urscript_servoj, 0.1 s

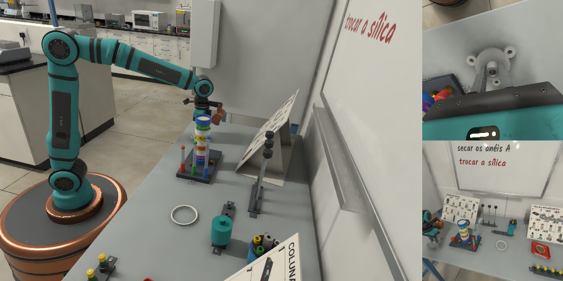R joints -21 5 105 0 70 25, 647 225 39, 0 0 -100, 8 100 0, 26. Camera 855 -831 588, -12 87 -49, 98 18 7
servoj([-0.3668, 0.0820, 1.8353, -0.0006, 1.2221, 0.4422])
rq_move(195)

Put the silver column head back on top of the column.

servoj([-0.3667, 0.0814, 1.8329, -0.0008, 1.2257, 0.4422])
rq_move(209)
